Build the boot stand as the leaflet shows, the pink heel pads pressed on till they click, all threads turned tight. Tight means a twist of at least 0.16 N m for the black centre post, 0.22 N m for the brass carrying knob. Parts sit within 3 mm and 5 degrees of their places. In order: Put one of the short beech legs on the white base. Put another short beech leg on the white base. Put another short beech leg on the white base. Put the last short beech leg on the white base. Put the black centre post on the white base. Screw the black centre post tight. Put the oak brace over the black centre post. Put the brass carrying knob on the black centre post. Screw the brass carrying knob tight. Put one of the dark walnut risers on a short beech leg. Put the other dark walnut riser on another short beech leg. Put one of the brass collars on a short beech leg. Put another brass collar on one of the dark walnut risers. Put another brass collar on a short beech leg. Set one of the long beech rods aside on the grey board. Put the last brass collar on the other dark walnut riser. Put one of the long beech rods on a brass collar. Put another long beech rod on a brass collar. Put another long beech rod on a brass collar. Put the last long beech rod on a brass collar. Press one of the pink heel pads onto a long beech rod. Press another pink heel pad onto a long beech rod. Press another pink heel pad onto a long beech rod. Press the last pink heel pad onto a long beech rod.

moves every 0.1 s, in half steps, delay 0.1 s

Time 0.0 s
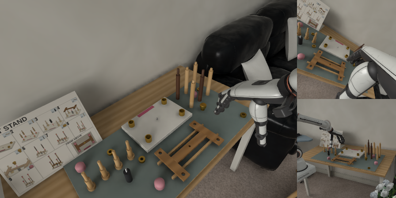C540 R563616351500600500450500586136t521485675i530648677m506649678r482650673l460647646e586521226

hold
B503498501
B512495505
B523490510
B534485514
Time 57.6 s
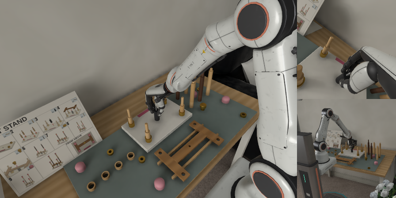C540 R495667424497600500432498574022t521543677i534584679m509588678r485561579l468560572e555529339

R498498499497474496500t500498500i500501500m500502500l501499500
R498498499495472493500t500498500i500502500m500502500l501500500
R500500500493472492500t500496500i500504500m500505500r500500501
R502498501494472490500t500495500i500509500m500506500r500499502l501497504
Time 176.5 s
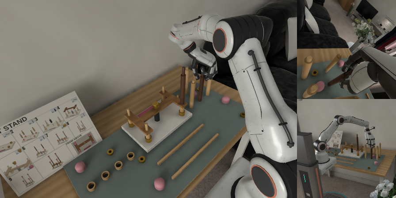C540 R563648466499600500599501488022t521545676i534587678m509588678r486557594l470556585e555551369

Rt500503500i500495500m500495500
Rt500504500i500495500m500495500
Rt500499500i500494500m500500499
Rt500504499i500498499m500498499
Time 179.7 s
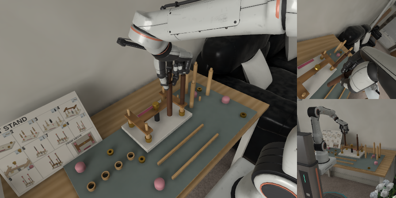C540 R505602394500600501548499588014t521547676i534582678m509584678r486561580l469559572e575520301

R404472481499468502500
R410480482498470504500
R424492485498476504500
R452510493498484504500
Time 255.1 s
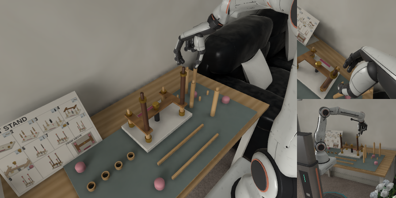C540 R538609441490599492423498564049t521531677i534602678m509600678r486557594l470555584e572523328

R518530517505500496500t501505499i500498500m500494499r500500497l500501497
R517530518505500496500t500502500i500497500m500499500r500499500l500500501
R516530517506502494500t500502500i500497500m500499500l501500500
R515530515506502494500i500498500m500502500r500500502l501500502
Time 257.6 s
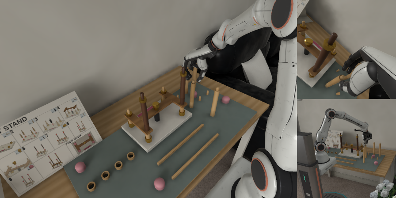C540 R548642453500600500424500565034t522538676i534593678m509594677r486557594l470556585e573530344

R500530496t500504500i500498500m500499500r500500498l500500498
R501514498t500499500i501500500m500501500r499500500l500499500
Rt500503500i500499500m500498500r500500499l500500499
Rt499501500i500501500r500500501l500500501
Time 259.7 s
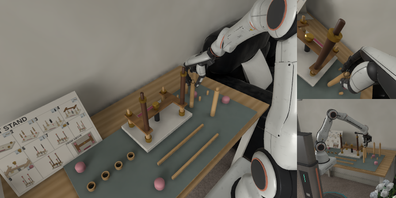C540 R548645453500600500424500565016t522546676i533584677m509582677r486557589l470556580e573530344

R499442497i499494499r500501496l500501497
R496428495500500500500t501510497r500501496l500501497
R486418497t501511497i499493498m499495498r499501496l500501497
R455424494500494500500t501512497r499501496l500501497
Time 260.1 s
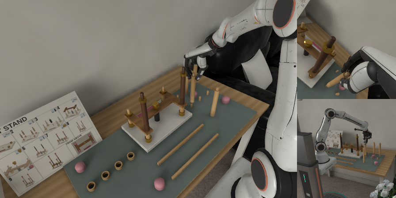C540 R547631453500600501424499565015t522546676i533584678m509582678r486557584l470558576e573527338

R423440491498490499500t501513496i499492497m499494497l500501497
R404454490498488499500r500502498l500501498
R399460489500486500500t501514496m500494497
R398462487502486501500m500494498r500502499
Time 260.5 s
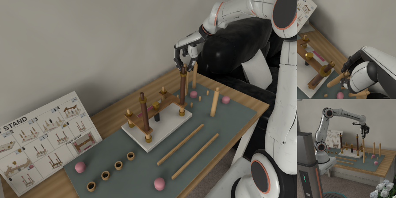C540 R530619451500600500420500559014t521547676i534583678m508581677r486559580l469559573e568526336

R400462483499486502500
R400460479499486502500
R405462474501486503500
R407460466501486503500
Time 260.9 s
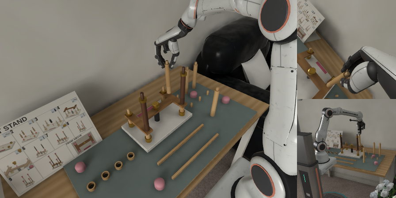C540 R508611448501600500414501550014t521547676i534583678m508581677r486560580l469559572e563527336

R409460458501488503500
R411460450501488503500
R416460444499486502500
R421462440499486502500
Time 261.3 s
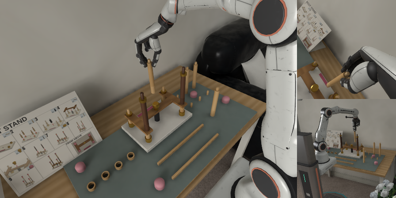C540 R489604440500600501410500543014t521547676i534583678m508581677r486560580l469559572e560526334

R423462436499486502500
R424462435501486503500
R426468434501488503500
R436496441499490502500
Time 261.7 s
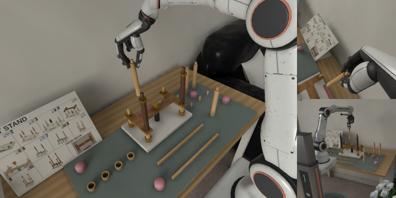C540 R469595424500600501405500532014t521547676i534583678m508581677r486560580l469559572e556525329

R451522456499490502500
R473538474
R493534492
R503522499499500502500
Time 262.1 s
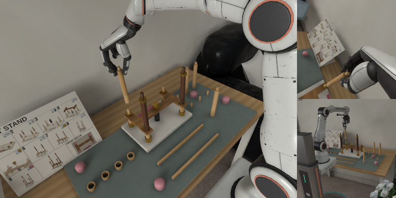C540 R460600416500600501404500526014t521547676i534583678m508581677r486560580l469559572e554525328

R504510500
R503504499
R503504499
R503506499
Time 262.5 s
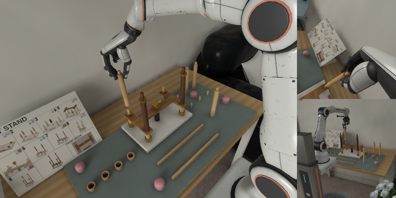C540 R460602416499600501404499526014t521547676i534583678m508581677r486560580l469559572e554526329

R503506499
hold
hold
hold
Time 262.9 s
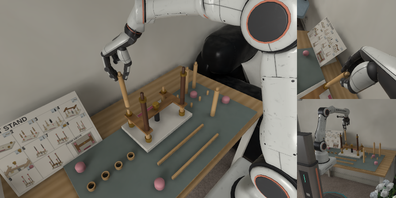C540 R460604417499600501404499526014t521547676i534583678m508581677r486560580l469559572e554526329

hold
hold
R505498498
hold
Ri498491498r499501499
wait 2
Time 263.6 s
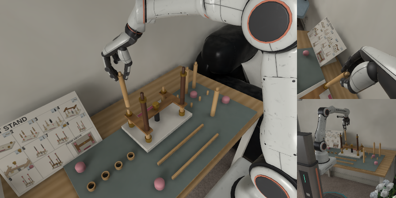C540 R460604417499600501404499526014t521547676i534583678m508581677r486560579l469559572e554526329

R497510501
R494524503
R496528503
R500520500
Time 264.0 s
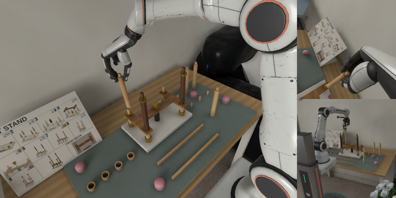C540 R459607417500600501404499526014t521547676i534583678m508581677r485561579l469559572e553526330

R503516499
R503512499
hold
hold
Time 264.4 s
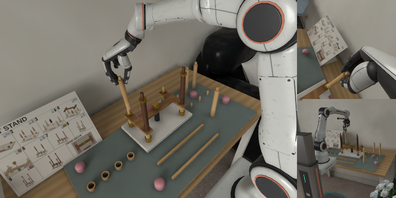C540 R459610417499600501404499526014t521547676i534583678m508581677r485561579l469559572e553526330

R501496498
R501486498
R503476499
R504474497
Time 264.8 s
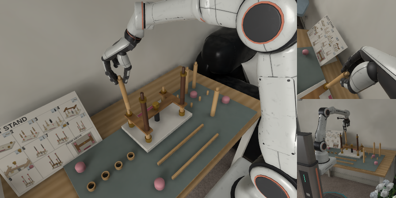C540 R459607417499600501404499526014t521547676i534583678m508581678r485561579l469559572e553526330

R504484497
hold
Rt501513497i498491496m500495498
hold
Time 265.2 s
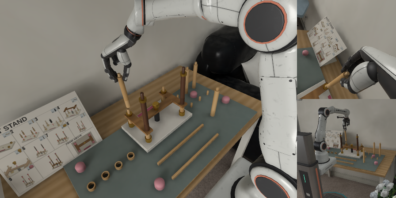C540 R459606417499600501404499526014t521547676i534583678m508581677r485561579l469559572e553526330

R501498498
R497506496
R495516493
R497518494
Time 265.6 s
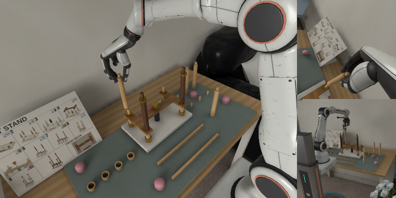C540 R458608417500600501404499526014t521546677i533583678m509581677r485561579l469559572e553526330

R501514498
R503510499
R503508499
R501506498
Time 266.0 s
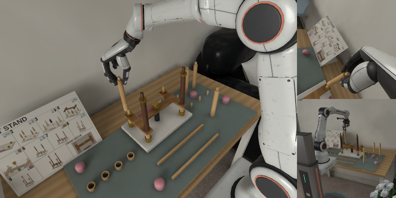C540 R458610417499600501404499526014t521546677i533582678m509581677r485561579l469559572e552526330

hold
R504506497
hold
R503504499
R503494499
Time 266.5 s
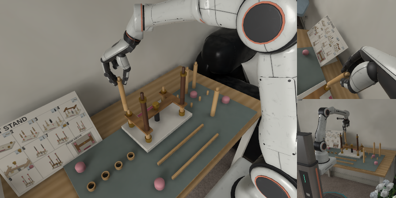C540 R458610416499600501404499526014t521546677i533582677m509581677r485561579l469559572e552526330

R503484499
R503474499
R503474499
R503484499
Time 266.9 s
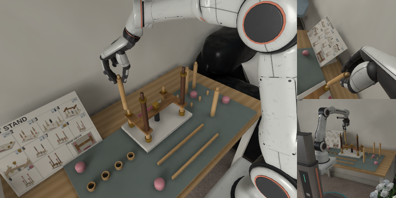C540 R458607416499600501404499526014t521546677i533582677m509581677r485561579l469559572e553526330

hold
hold
hold
R509506500
R514516503
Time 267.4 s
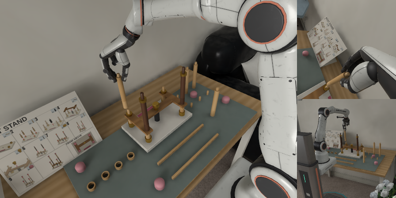C540 R458606417499600501404499526014t521546677i533582677m509581677r485561579l469559572e553526330

R512518504
R508514502
R504512500
R503510499
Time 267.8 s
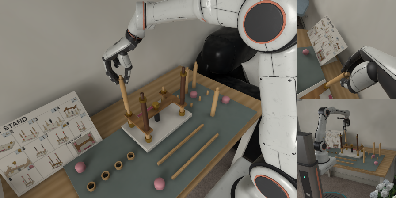C540 R460609417499600501404499526014t521546677i533582677m509581677r485561579l469559572e553526330

hold
R502500496
hold
hold
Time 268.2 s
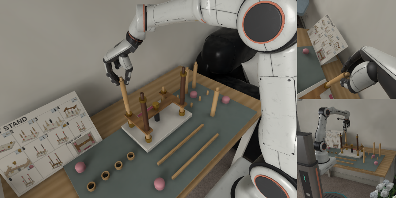C540 R460611417499600501404499526014t521546677i533582677m509581677r485561579l469559572e553526330

R501508498
R501520498
R504528497
R504528497
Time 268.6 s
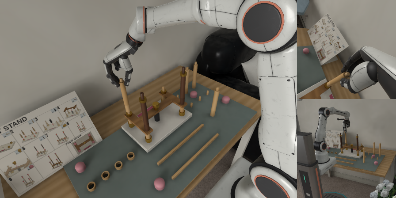C540 R460614417500600501404499526014t521546677i533582677m509581677r485561579l469559572e552527331

R503516499t502515496m500496499
hold
hold
hold
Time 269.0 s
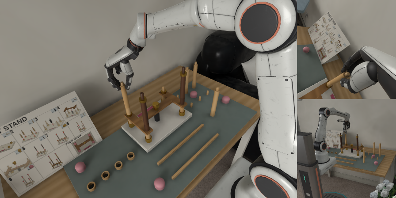C540 R460617417499600501404499526014t521546677i533583678m509581678r485561579l469559572e552527331

R501498498500498500500t502511497i499493498m500497499
R501498498500496500500t501504499i500498499m500499499
R503498499500496500500t500499500i500501500m500501500
R503496499500496500500t500499500m500501500
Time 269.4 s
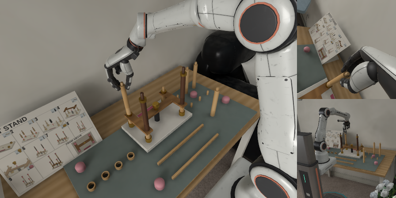C540 R460617417500600501403499524016t521546677i534584678m509582678r485561579l469559572e552527332

R503480499t500498500i499502500m500502500
R503460499t500498500i500502500m500503500
R501436498t500495500i500506500m500507500r500499502l500499502
R506424501t500490500i500511500m500513500r501496504
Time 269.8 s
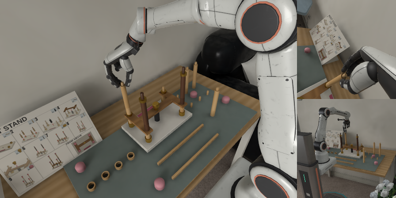C540 R460609417499600501403499523023t521542677i534587678m509586678r485560580l469559573e553526330

R526436519t500492500i500511500m500513500r500498509l501497507
R550460538m500508500r500499506l501499504
R568494554r500500504l501498507
R580518563r500500503l501499506
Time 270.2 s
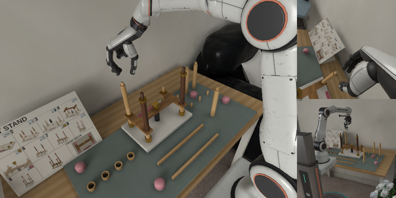C540 R469601424499600501403499523042t521534677i534598678m509598678r486558588l469557579e555526332

R584530567500498500500
R583528565r500500503
R583528565r500500503
R583528565t501501500r500500503
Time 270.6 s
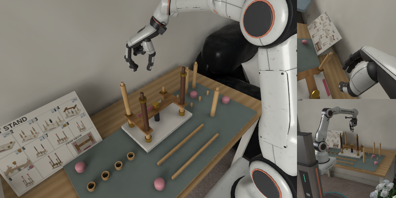C540 R487607439499600501402499522043t521534677i534598678m509598678r486557591l470556584e558529340

R583530565499500497500
R583530565
R582528564
R582526564
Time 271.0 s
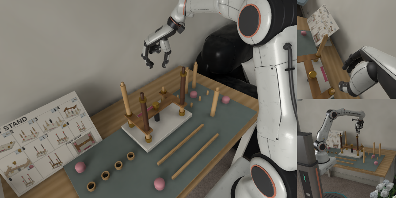C540 R506614454500600501402499522042t521535677i534598678m509598678r486557593l470556584e562535351

R582526564500498500500
R582528564
R582530564
R580528563
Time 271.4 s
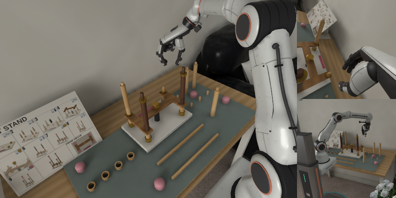C540 R522620467499600500402499521042t521535677i534598678m509598678r486557593l470556584e565541361

R581526565
R581528566
R570534555501500498500
R556538543
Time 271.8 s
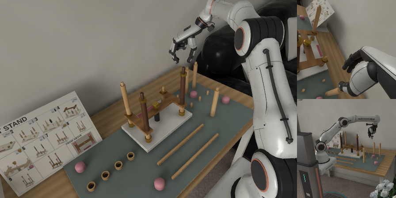C540 R541627483499600500402499521042t521535677i534598678m509598678r486557593l470556584e573559377

R533536524
R513532509
R502518501
hold
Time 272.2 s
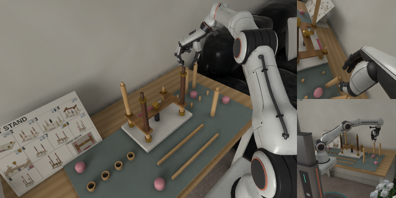C540 R546634486500600500402500521042t521535677i534598678m509598678r486557593l470556584e575566381

hold
hold
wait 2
R497498496
hold
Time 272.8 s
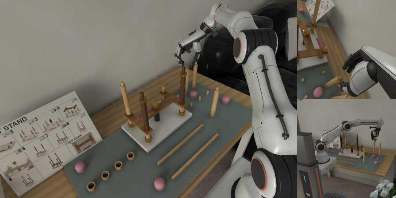C540 R546635486500600500402500521042t521535677i534598678m509598678r486557593l470556584e575565381

R497496496
hold
hold
hold
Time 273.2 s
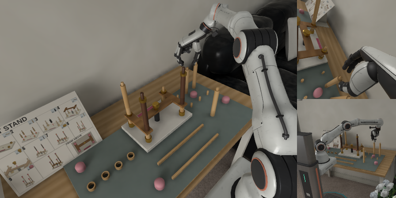C540 R545634486500600500402500521042t521535677i534598678m509598678r486557593l470556584e575565381

R499512497t500505500i500496500m500495500
R499528497
R501544498500498500500t500505500i500496500m500495500
R501548498i500499500m500499500
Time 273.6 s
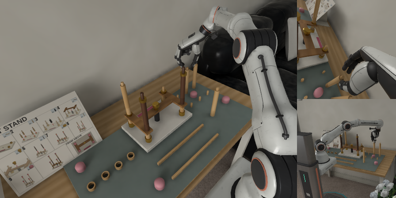C540 R545640486500600500402500520033t522540677i534594678m509593678r486557593l470556584e575566381

R499544497t500507498i500497499m500497499r500500498l500500499
R499530497t500501500i500500501m500499500r500500501l500500501
R499512497t500505499i500498500m500497499r500500499l501500499
Rt500508498i499496499m500496499r500500496l501501496
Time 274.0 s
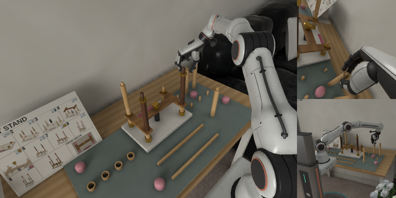C540 R545648486500600500402500520027t522543676i534593678m509591677r486557593l470556584e575568382

Rt500497501i500499500m500501501r500500501l501500500
Rm500503501
R501498498t500497502i501500501m500499501l500499503
Rt500504500i500495500m500495500
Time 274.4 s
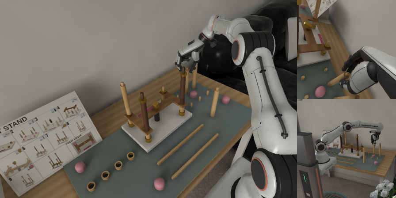C540 R545648486500600500402500520028t522542677i534591678m509591678r486557594l470555584e575568382

Rt500507500i500494500
Rt500506500i500494500m500495500
Rt500505500i500495500m500495500
Rt500503499i500498499m500499499
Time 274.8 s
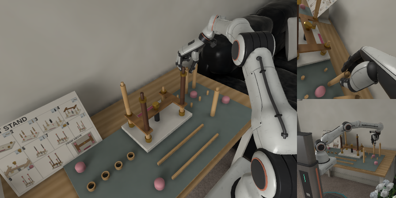C540 R545648487500600500402500520017t522547677i534585679m509585679r486557594l470555585e575568382

Rt500509497i499497498m500497498r500500497l500501498
Rt501515495i499495498m500495497r500500496l501501496
R499494497t501515495i498493498m500493497r500500496
R499480497i498492498r500500496l501501496
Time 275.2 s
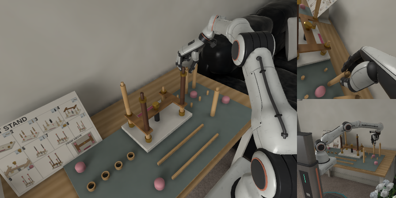C540 R545648486500600500402500520015t522550676i534585678m509586678r486557590l470556581e575568382

R499464497m500492497r500500496l501501496
R500452496r500500496
R500446496r500501496l500501497
R495434493m499493497r500501496l500501497
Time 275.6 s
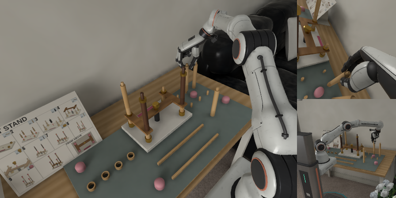C540 R545639486500600501402500520015t521549676i533585678m509585678r486557585l470557577e575566381

R483426484
R462424469500498500500r499501496l500501497
R443430454500496500500
R433434446500496500500
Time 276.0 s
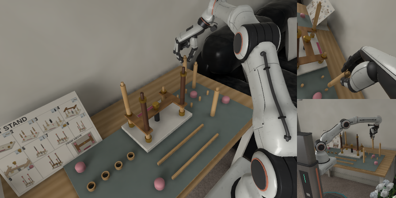C540 R539625482500600501402500519014t521549676i533585678m508585678r486558581l469559574e573560378

R433436446500496500500t502514496r500502499
R433436446498496499500
R433436446498496499500
R435436447500496500500
